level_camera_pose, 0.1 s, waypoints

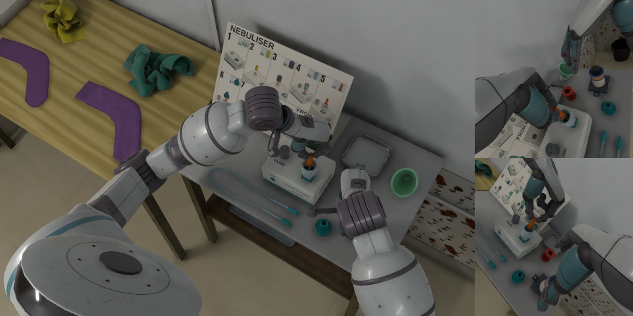R 164 1219 517, 0 100 0, 23 0 97, 119, tips 21 -14 152, 30 130 154, 6 130 155. L 82 1224 666, -1 100 -2, -98 -1 -20, 0, tips 21 -45 152, 24 -72 153, 9 -56 79. Base. Camera 2220, -8 88 47, 100 9 0
R541805379500600500523500597119t500500500i500500500m500500500 L520806417499600498402499480000t500500500i500500500m500500500 B500500500

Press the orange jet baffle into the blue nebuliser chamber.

R541805379500600500524500597119 L520806417500600499402500479000t504481493i503518493
